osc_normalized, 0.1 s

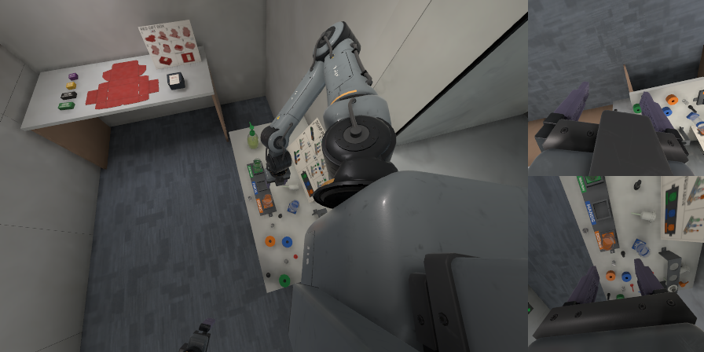R 169 -357 335, -1 0 -100, -92 -40 0, 64. L 314 235 314, 0 0 -100, 0 -100 0, 94. Base. Head -80 66. Camera 170 -58 1072, 7 -40 -91, -98 -18 0

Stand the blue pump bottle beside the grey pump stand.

[0.000, 0.000, 0.000, 0.000, 0.000, 0.000, -0.35, 0.000, 0.000, 0.000, 0.000, 0.000, 0.000, -1.00, 0.005, 0.002, -0.073, 0.000, 0.000]
